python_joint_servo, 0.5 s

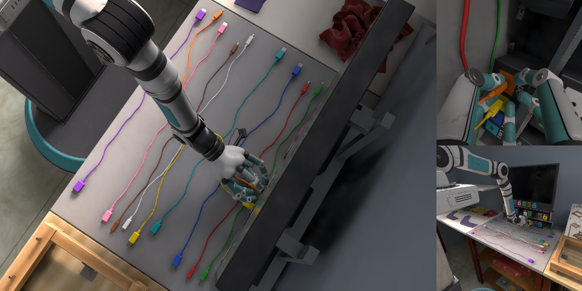R joints 3 93 75 2 -52 36, 757 -48 48, 89 -9 -44, 30 -62 72, 35, tips 0 -25 147, 23 -9 146, 11 18 144, -17 25 148, -24 -8 147. Torso joints 915. Base. Camera 748 -244 1274, -11 19 -98, 85 53 1
arm.servo_j([0.058, 1.617, 1.316, 0.042, -0.908, 0.626])
arm.gripper.move(0.035)
arm.move_thumb(0.000, -0.025, 0.147)
arm.move_index(0.023, -0.009, 0.146)
arm.move_middle(0.011, 0.018, 0.144)
arm.move_ring(-0.017, 0.025, 0.148)
arm.move_little(-0.024, -0.008, 0.147)
torso.move(0.915)
base.move(0.000, 0.000, 0.000)

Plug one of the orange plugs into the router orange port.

arm.servo_j([0.104, 1.702, 1.302, -0.096, -1.115, 0.643])
arm.gripper.move(0.026)
arm.move_thumb(0.000, -0.017, 0.147)
arm.move_index(0.019, -0.006, 0.147)
arm.move_middle(0.013, 0.018, 0.148)
arm.move_ring(-0.012, 0.016, 0.147)
arm.move_little(-0.022, -0.007, 0.147)
